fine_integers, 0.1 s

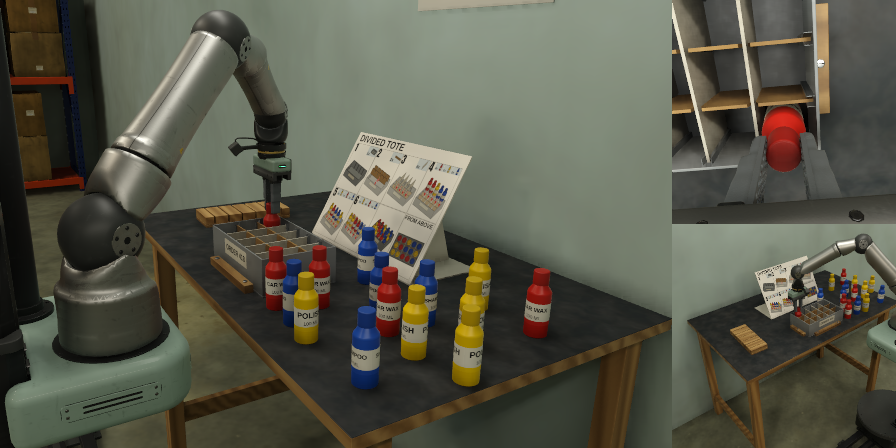R 487 389 116, 0 0 -100, 0 100 0, 25. Base. Camera -97 -867 482, 50 82 -28, 86 -52 1
48686,38897,11622,71,-31389,3,2474,0,0,0

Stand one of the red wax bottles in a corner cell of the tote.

48689,38899,11616,74,-31389,3,3738,1,14,0
